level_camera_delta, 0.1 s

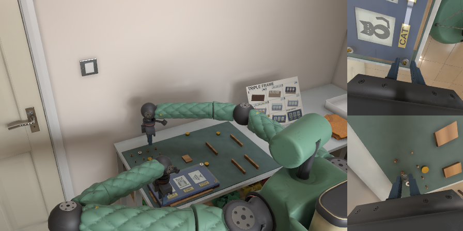R -121 1101 1466, 0 100 0, 23 0 -97, 18. L -37 1135 1065, 0 100 0, 46 0 -89, 29. Base. Camera 1188, 1 53 85, 100 -1 0

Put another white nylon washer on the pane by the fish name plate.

R544495469499488500495 L500500500500500500505
